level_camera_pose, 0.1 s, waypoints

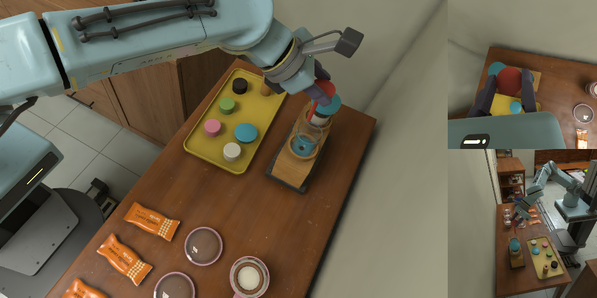R 170 375 315, 75 65 -12, -15 -2 -99, 41. Camera 661, 2 87 50, 100 -3 0
R543594329575565488485498401041

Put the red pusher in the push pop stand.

R545599326575565488485498401035
